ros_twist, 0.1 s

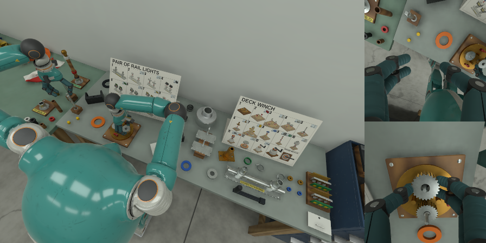R 349 100 66, 3 -7 -100, -100 1 -3, 32, tips 0 -26 145, 12 24 147, -12 23 147. L 310 378 264, 1 0 -100, 42 -91 0, 48, tips 0 33 146, 12 -32 147, -12 -32 146. Base. Camera -61 -318 954, 54 14 -83, 36 -93 9

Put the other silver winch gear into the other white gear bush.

right_twist: {linear: {x: 0.007, y: 0.014, z: -0.001}, angular: {x: 0.00, y: 0.00, z: 0.00}}
right_gripper: {position: 0.017}
right_thumb: {thumb_x: 0.000, thumb_y: 0.000, thumb_z: 0.000}
right_index: {index_x: 0.000, index_y: 0.000, index_z: 0.000}
right_middle: {middle_x: 0.000, middle_y: 0.000, middle_z: 0.000}
left_twist: {linear: {x: 0.000, y: 0.000, z: 0.000}, angular: {x: 0.00, y: 0.00, z: 0.00}}
left_gripper: {position: 0.049}
left_thumb: {thumb_x: 0.000, thumb_y: 0.000, thumb_z: 0.000}
left_index: {index_x: 0.000, index_y: 0.000, index_z: 0.000}
left_middle: {middle_x: 0.000, middle_y: 0.000, middle_z: 0.000}
cmd_vel: {linear: {x: 0.000, y: 0.000}, angular: {z: 0.00}}
